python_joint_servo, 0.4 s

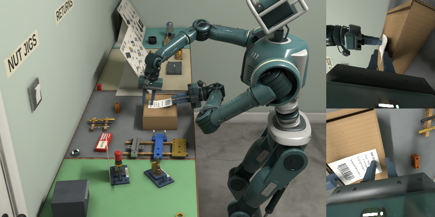R joints 100 10 -117 65 -76 66 -45, 586 -53 88, 15 2 -99, 98 12 15, 28. L joints 53 -1 -95 97 -27 -107 2, 463 -70 98, 98 13 -18, -18 -3 -98, 15. Torso joints 416. Base. Camera 265 1689 985, 13 -88 -47, -99 -13 -2
right.servo_j([1.753, 0.171, -2.037, 1.138, -1.325, 1.155, -0.788])
right.gripper.move(0.028)
left.servo_j([0.922, -0.022, -1.658, 1.696, -0.469, -1.868, 0.042])
left.gripper.move(0.015)
torso.move(0.416)
base.move(0.000, 0.000, 0.000)

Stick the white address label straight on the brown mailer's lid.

right.servo_j([1.789, 0.205, -2.027, 1.225, -1.279, 1.222, -0.760])
left.servo_j([0.778, 0.055, -1.598, 1.945, -0.664, -1.972, -0.143])
left.gripper.move(0.049)
